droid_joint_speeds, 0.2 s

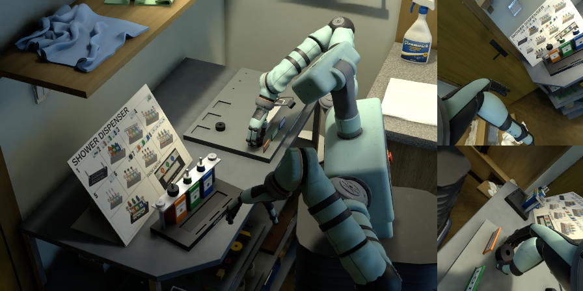R joints 82 117 -85 142 117 -36 -17, 354 -271 35, 0 0 -100, 52 86 0, 29, tips 13 18 104, 20 59 106, 6 59 105. L joints 130 131 -62 128 156 -120 72, 301 383 315, 0 0 -100, -100 0 0, 81, tips 13 10 103, 18 -89 104, 3 -90 105. Torso joints 158. Base. Camera 203 1411 1329, 13 -78 -61, -99 -15 -2

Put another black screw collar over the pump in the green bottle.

[0.11, 0.01, 0.15, 0.01, 0.19, -0.20, 0.11, 0.86, 0.008, 0.074, -0.026, -0.007, -0.041, -0.012, -0.003, -0.036, -0.014, 0.00, 0.00, 0.00, 0.00, 0.00, 0.00, 0.00, 0.00, 0.000, 0.000, 0.000, 0.000, 0.000, 0.000, 0.000, 0.000, 0.000, 0.000, 0.000, 0.000, 0.00]
